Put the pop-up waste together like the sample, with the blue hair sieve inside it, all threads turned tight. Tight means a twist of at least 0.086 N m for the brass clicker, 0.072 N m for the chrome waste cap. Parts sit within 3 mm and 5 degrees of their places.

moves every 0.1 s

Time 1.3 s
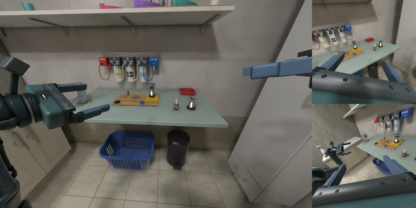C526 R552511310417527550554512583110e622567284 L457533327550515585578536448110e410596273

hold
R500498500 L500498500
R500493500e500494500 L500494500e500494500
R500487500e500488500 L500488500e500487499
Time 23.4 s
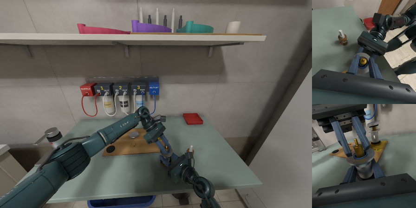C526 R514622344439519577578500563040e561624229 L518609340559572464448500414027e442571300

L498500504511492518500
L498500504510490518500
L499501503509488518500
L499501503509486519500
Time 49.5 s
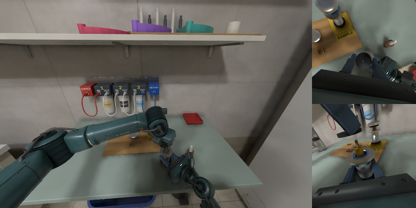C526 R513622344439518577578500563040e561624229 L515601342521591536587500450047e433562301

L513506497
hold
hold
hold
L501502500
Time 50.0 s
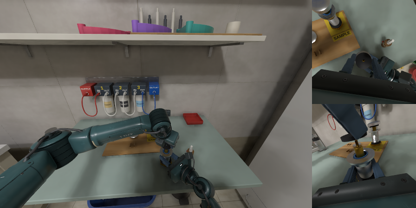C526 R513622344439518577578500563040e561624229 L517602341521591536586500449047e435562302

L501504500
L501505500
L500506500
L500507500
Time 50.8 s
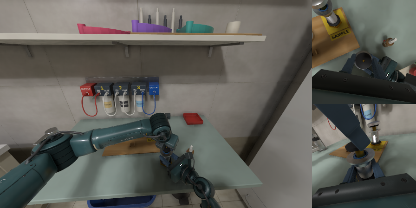C526 R513622344439518577578500563040e561624229 L517606341521591536586500449047e435564301

hold
hold
L500500501500500500513
hold
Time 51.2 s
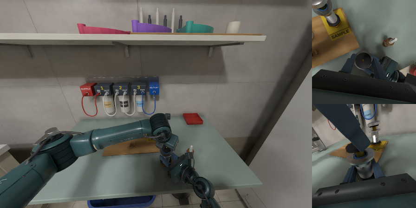C526 R513622344439518577578500563040e561624229 L517606341521591536586500449053e435564301

hold
hold
L499493501
L496480503
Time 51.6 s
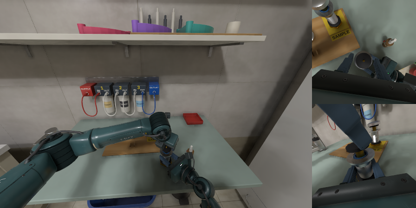C526 R513622344439518577578500563040e561624229 L517604342521591536586500449060e435564301

L485478511500497500505
L468491523501492500500
L456506532502487500506
L454514535503486499500
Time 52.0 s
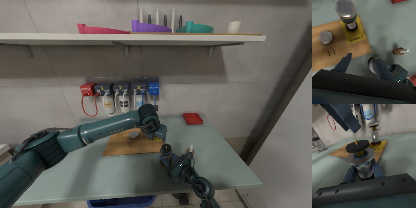C526 R513622344439518577578500563040e561624229 L505601350517590540591501459070e428561300

L454518535503486499506
L453519535504485499500
L454518535504485499505
L455519534504486499500
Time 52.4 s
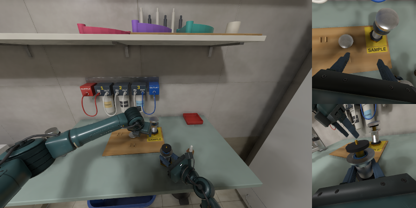C526 R513622344439519577578500563040e561624229 L481610368507587548598501483081e420565297

L457518532504487499504
L461516529504489499500
L471515524504491499500
L483515518503493499500
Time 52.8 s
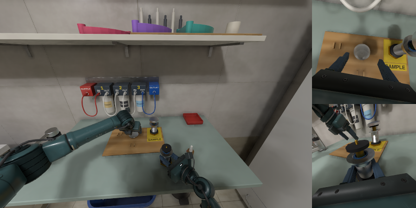C526 R514622344439519577578500563040e561624229 L466617379501584553600500499085e417568295

L493512512502495500500
hold
hold
hold
hold
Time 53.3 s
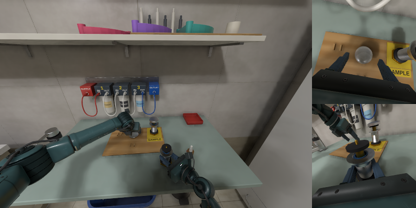C526 R513622344439519577578500563040e561624229 L465620381499584554600500502085e419569295

L500510507500500500493
L500520513
L501522513
L501517511
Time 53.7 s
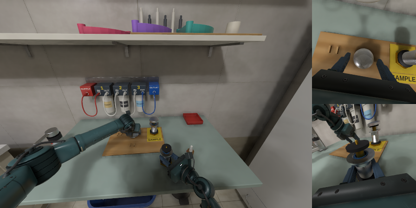C526 R513622344439519577578500563040e561624229 L465626385499584554600500502078e423572296

L501510506
hold
hold
L499500500500500500460
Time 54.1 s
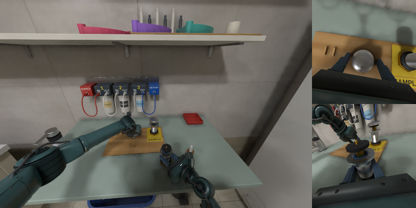C526 R513622344439519577578500563040e561624229 L465629387499584555600500502078e425572296

L499500500500500500460
L500500500500500500460
L501500500500500500460
L501500500500500500490
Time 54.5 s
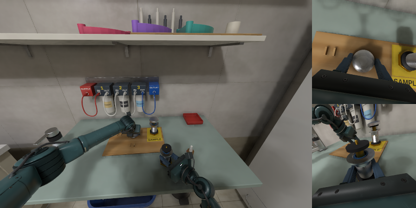C526 R513622344439519577578500563040e561624229 L465629387499584555600500502064e425572296

L500500501500500500490
L500500501500500500490
hold
hold
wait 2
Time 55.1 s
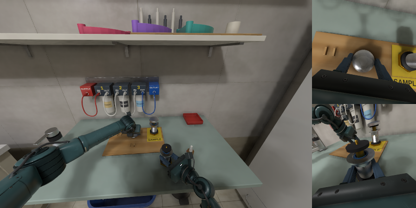C526 R513622344439519577578500563040e561624229 L465629387499584555600500502064e425572296

L504490489
L510480477500501500500
L522474469500503500500
L534473464500505500500
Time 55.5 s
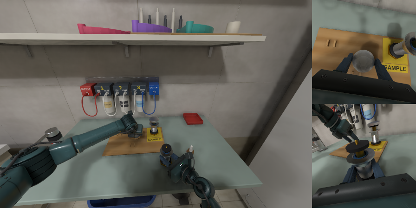C526 R514622344439518577578500563040e561624229 L470621378500584555600500500064e420571295

L540472462500506500500
L542472462499507500500
L542472462499507500500
L542473461500506500500e513489508
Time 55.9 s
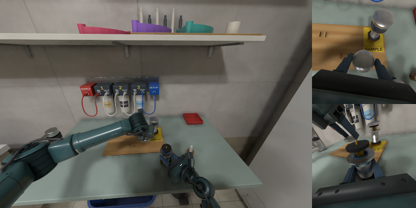C526 R513622344439518577578499563040e561624229 L490607360506584554599500488064e421568296

L543476460500506500500e517488509
L543481460500507500500e521493508
L540488462500506500500
L535496465500505500500
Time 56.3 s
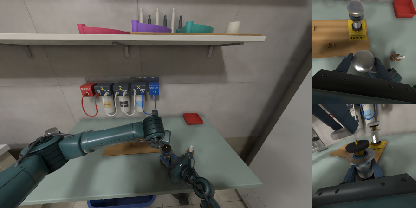C526 R513622344439518577578500563040e561624229 L509600343511584553598500479064e430565300

L527501472500504500500
L519502480500503500500
L511501490
hold
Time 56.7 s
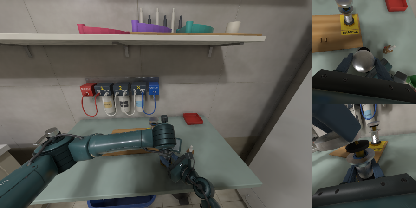C526 R513622344439518577578500563040e561624229 L516601335513584553597501476064e436566301

hold
hold
L501501507
L503501513
L503500513
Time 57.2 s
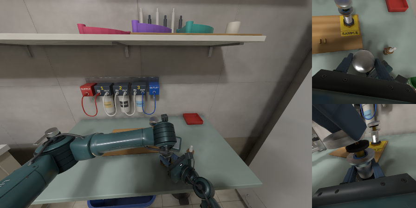C526 R514622344439518577578500563040e561624229 L516601338513584553597501476064e437566301

L502500510
L501502506
L501503503
L501504501
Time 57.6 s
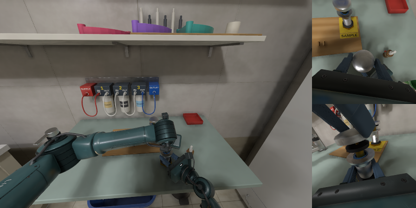C526 R513622344439518577578500563040e561624229 L517602341513584553597500476064e438566301

L501504500500501500500
L500504500500505500500
L500504500500510500500
L501504500499518500500
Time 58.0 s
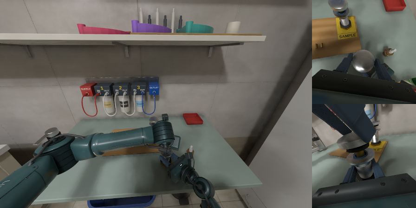C526 R513622344439518577578499563040e561624229 L517603341517584552595500468064e435566301

L501504499499526501500
L501502499499531501500
L501503498498534502500
L501503498498536502500
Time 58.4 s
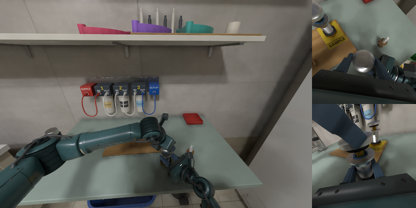C526 R514622344439519577578500563040e561624229 L518603341538584539572500430064e426565299

L501504497499537502500
L501504497499537502500
L501504496498537502500
L501505496498537502500
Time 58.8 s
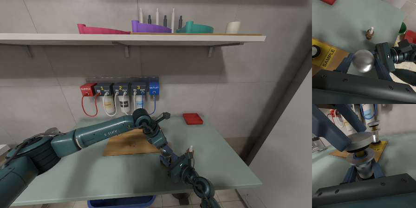C526 R513622344439519577578500563040e561624229 L518603341553583514525501403064e424564298

L501504495498534501500
L500504496498521501500
L500504496498508501500
hold
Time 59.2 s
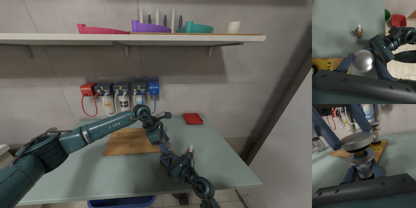C526 R513622344439519577578500563040e561624229 L518603341555583497493502400064e428564299

hold
L500504497498499501510
L500505497498498503509
L500504498499497509500
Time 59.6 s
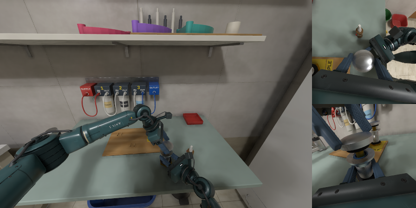C526 R514622344439519577578500563040e561624229 L518603341553585499495502400064e428564300

L499504499499496516500
L498503500499492520500
L498500502500487520500
L498499503499481519500
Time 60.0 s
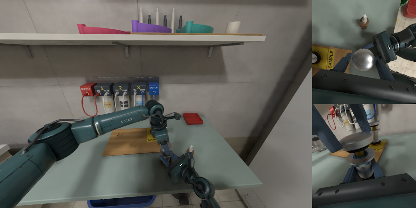C526 R513622344439519577578500563040e561624229 L517604341527596502509500400073e437556303

L498500502498476518500
L497500501496471518500
L497500500495466516500
L499500499497458509500
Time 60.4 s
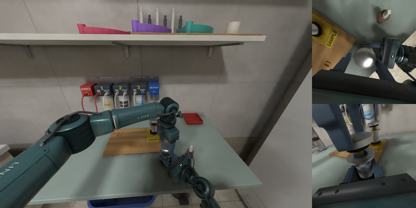C526 R513622344439519577578500563040e560624229 L516604341502600500554500416073e450549304

L500500500500451503500
L500500500501448500500
L500500500501447499500
L500501500502447498500
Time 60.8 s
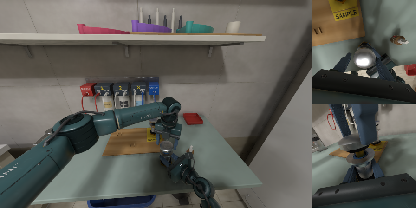C526 R513622344439519577578500563040e561624229 L516604341500600500598500479073e453549304

L500501500502447499500
L500500500502447499500
L501500500502447499500
L500500500501447499500
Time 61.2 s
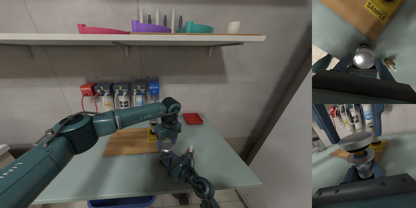C526 R514622344439519577578500563040e561624229 L517604341500600500583500556073e452550304

L500500500501451499500
L501500500501469499500
hold
hold
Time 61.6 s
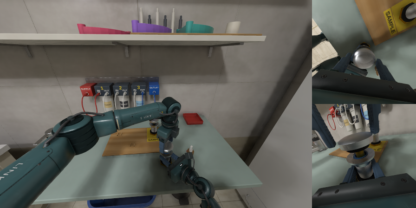C526 R513622344439519577578500563040e561624229 L517604341500600500556500583073e452550304

hold
L500502501500502500488
L500502500500508500500
L500502500499528501500
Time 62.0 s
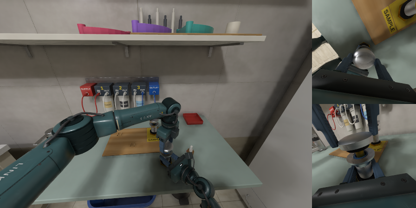C526 R513622344439519577578500563040e561624229 L517605341500600500565500576064e452550304

L500501500498548501500
L500501500498557501500
L499501500498559502500
L499500500498559502500
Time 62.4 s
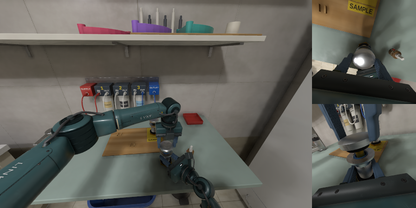C526 R513622344439519577578500563040e561624229 L517605341501600500600499500064e452549304

L499500500498559502500
L499501500499559502500
L499501500499558502500
L498501500498558502500
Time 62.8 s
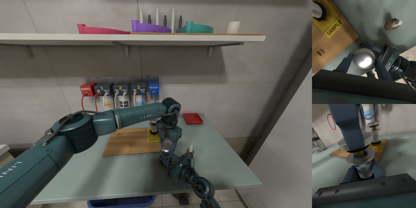C526 R513622344439519577578500563040e561624229 L517605341501600500563500423064e452549304

L498501500498559502500
L498501501499559502500e499502500
L499500501499559502500
L499500501498559502500
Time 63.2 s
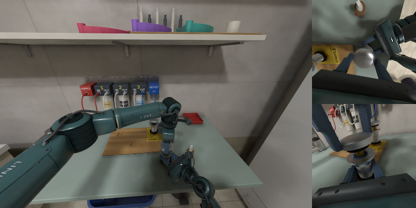C526 R513622344439519577578500563040e560624229 L517604341500600501479501402064e452548304

L499500501498559502500
L499500501498558501500
L499500500498558502500
L499500500498559502500
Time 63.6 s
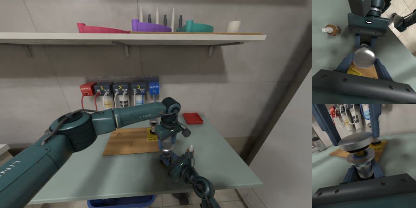C526 R513622344439518577578500563040e560624229 L517604341501600501411501455064e452548304

L499500500498559502500
L499500500498559502500
L499500500498559503500
L499500500498558503500
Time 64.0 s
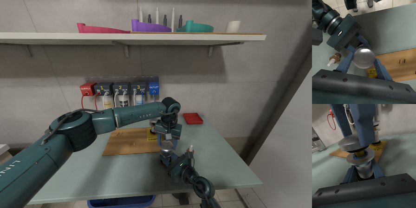C526 R513622344439519577578500563040e560624229 L517604341501600500409501542064e452547304

L499501501499554502500
L499501501499534502500
L499500501500512501500
hold
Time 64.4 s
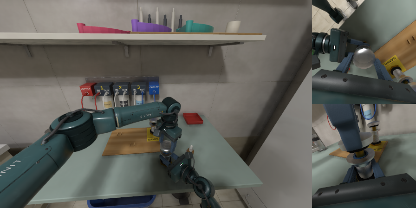C526 R513622344439518577578500563040e560624229 L517604341501600500434501575064e452547304

hold
L499500501500497501509
L499500501500492501500
L499500501501474500500
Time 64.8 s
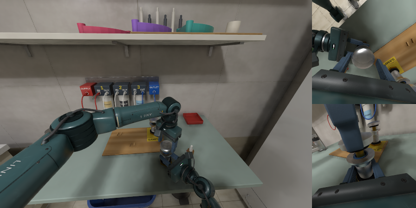C526 R514622344439518577578500562040e560624229 L517604341500600499426500568073e453547304

L500501500502456499500
L501501500502448499500
L501500500502447499500
L500500500502447499500
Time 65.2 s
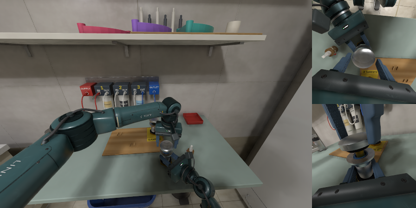C526 R513622344439518577578500563040e560624229 L517604341500600500400500497073e453547304

L500500500501446499500
L500500500501446498500
L501500500502447498500e499505500
L500500500502447499500
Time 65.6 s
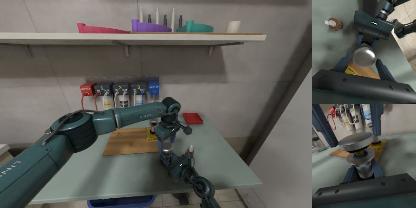C526 R514622344439518577578500563040e561624229 L517605341500600500434500425073e452548304

L500501500501446499500
L500501500502446499500
L500500500502447499500
L500500500502447499500
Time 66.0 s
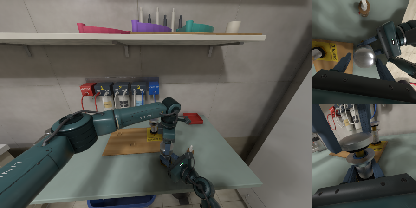C526 R513622344439518577578500563040e561624229 L517605341500600500509500400073e452549304

L500500500501446499500
L501500500501446499500
L501500500502447499500
L500501500502447499500
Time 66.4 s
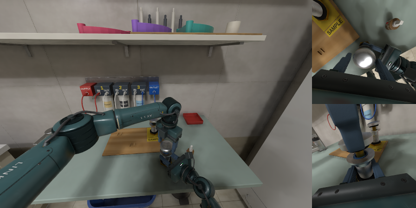C526 R513622344439518577578500563040e560624229 L517605341500600500579500438073e453549304

L500501501502447499500
L500500501502446499500
L500500500502446499500
L500500500501447499500
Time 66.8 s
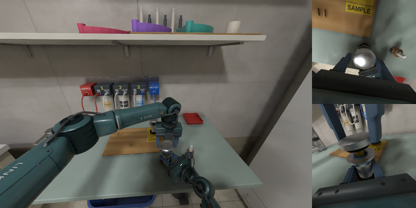C526 R513622344439518577578500563040e561624229 L517605341500600500599500515073e453549304

L500500500501451499488
L500500500501471499500
L500500500500497500500
L499500500499526501500
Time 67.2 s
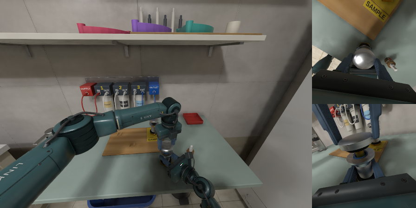C526 R513622344439518577578500563040e560624229 L517605341500600500591500541064e453550304

L499500500499548501500
L499500500498557501500
L499500500498560502500
L499500500499560502500
